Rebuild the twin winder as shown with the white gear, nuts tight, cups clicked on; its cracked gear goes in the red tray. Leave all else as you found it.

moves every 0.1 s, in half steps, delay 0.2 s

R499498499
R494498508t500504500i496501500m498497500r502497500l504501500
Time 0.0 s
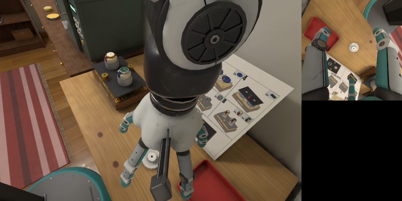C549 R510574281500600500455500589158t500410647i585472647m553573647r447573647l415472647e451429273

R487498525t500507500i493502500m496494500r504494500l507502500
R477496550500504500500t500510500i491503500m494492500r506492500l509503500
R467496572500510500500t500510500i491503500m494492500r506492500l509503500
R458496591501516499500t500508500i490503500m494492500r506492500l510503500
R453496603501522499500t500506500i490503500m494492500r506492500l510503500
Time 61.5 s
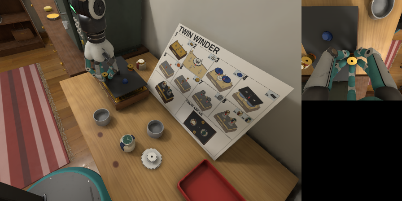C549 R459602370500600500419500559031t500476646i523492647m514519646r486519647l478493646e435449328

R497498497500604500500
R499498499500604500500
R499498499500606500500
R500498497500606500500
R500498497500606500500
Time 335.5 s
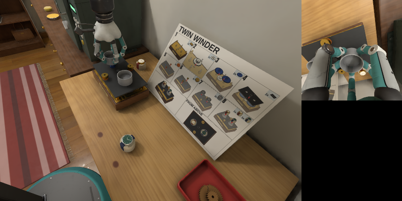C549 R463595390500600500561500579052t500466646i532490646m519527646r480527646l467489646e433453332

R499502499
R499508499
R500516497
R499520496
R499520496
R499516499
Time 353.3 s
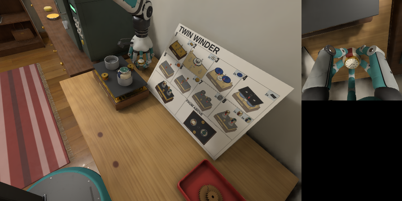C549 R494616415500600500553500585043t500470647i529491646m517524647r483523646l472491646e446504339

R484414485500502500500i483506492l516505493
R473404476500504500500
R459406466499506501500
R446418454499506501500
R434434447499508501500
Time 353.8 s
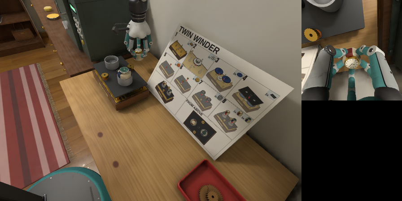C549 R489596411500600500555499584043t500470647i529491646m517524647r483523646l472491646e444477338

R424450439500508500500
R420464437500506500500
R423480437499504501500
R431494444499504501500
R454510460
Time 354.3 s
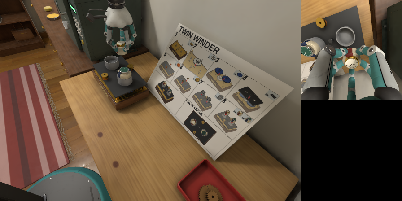C549 R468585394501600501560499580043t500470647i529491646m517524647r483523646l472491646e434451330

R476518479
R491514492
hold
hold
Ri482505492r512486492l516504493
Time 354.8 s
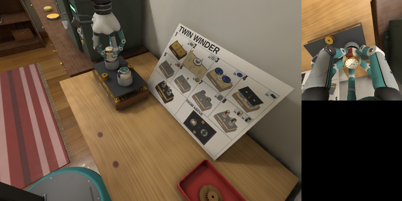C549 R463588390500600500561500580043t500470647i529491646m517524647r483523646l472491646e432449329

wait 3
R500498497
R500500497
R499504496
R499506496
R499508499
R499510499
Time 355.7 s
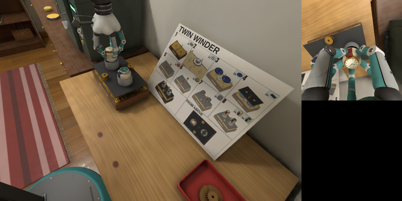C549 R463589390500600500561500580043t500470647i529490646m517524647r483523646l472491646e432449330

R497510497
R499508496
R500508497
R500508497
R499508499
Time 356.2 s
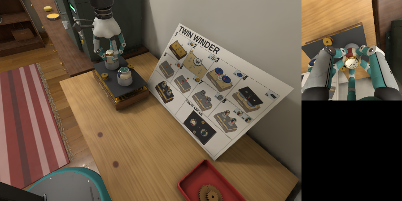C549 R463592390500600500561500580043t500470647i529490646m517524647r483523646l472491646e433451331

R499508499t500512495i485504493m491486494r510489494l513503494
R499506496t500505498i494502498m497495498r504496498l505501498
Rt500499500i501500500m499500500r499500500l499500500
R499498496m500501500
Rt500499500r500501500
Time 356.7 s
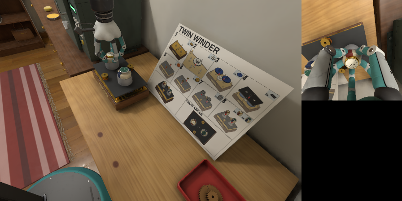C549 R463594390500600500561500580044t500469647i530490647m518524647r483524647l472491646e433453332

Ri500500499m500501500r500501500l499500500
Rt500498500i502499500m501502500r499502500l498499500
Rt500494499i506498500m505506499r496506499l494498500
Rt500493499i508497500m505506499r495507499l493497500
Rt500495500i505498500r496505500
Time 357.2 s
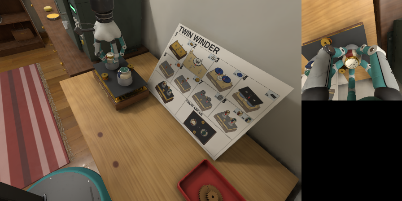C549 R463594390500600500561500580052t500465647i533489647m519528647r480527647l468490646e433453332

hold
hold
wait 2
R500488497
R500476497
R499464499
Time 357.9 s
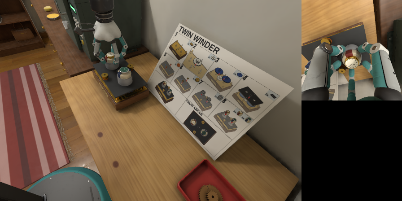C549 R463594390500600500561500580063t500460647i538487647m523532646r477531647l463488646e433452331

R496454496t500499500i501500500m501501500r499502500l498500500
R490438482t500495500i505499500m503504500r497505500l495499500
R481426466t500492500i508498500m505507500r495507500l492498500
R473414452t500490500i510497500m506509500r494509500l490497500
R468412446t500489500i511496500m507509500r493509500l489496500
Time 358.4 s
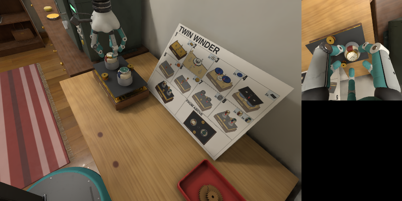C549 R461580387500600500561499580072t500455647i542486647m526536646r474535647l458487646e429442325

R472428453t500489500i511496500m507509500r493510500l489496500
R481452466t500489500i511496500m507509500r493510500l489496500
R493476483t500492500i508497500m505507500l491497500
hold
hold
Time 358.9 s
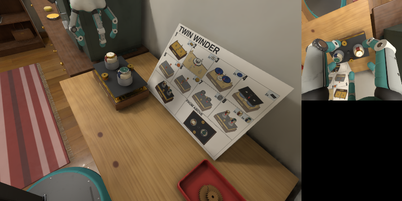C549 R455564377501600501561499580103t500440647i556482647m535548647r465548647l444482647e423429313

Ri501500500l499500500
hold
hold
hold
hold
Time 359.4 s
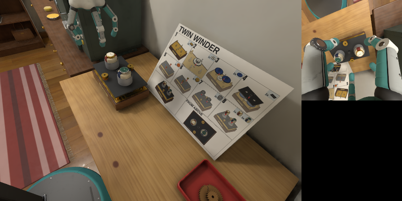C549 R455564377500600500561500580109t500437647i559481647m537550647r463550647l440481646e423429313

hold
hold
hold
hold
hold
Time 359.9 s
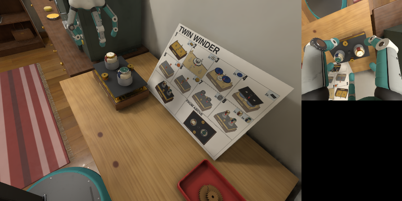C549 R455564377500600500561500580109t500437647i559481647m537550647r463550647l440481646e423429313

done
